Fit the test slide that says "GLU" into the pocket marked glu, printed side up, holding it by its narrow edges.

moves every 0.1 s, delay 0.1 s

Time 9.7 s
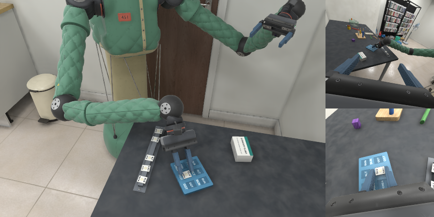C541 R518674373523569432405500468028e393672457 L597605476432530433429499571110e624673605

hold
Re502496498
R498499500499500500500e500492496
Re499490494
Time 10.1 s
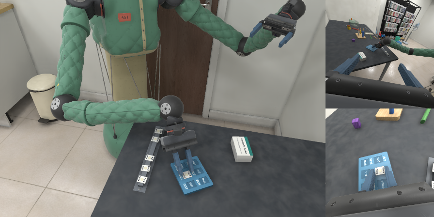C541 R518674373524569432405500467028e393671457 L597605476432530433429498571110e624673605

R499499500e500490494
Re501490494
R499499500e501491495
Re502494497
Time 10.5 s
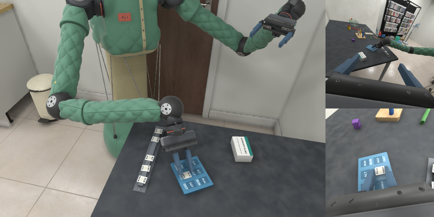C541 R518674373523568431405500468028e390667455 L597605476432530433429499571110e624673605

R499498501
hold
hold
hold
R499498501502500500500e505495497
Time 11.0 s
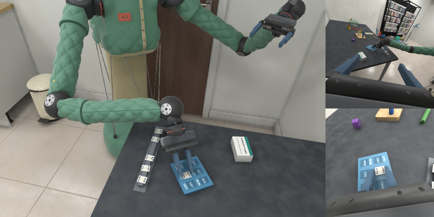C541 R518674373523569431405500468028e389665454 L597605476432530433429499571110e624673605

R499498501505500501500e506487493
R499498501510499503500e508479489
R499498502512499504500
R498497501509500503500
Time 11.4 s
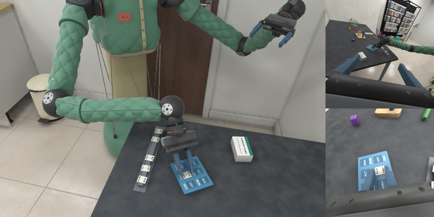C541 R518674373522574437406500467028e390660451 L597605476432530433429499571110e624673605

hold
R499499500
hold
hold
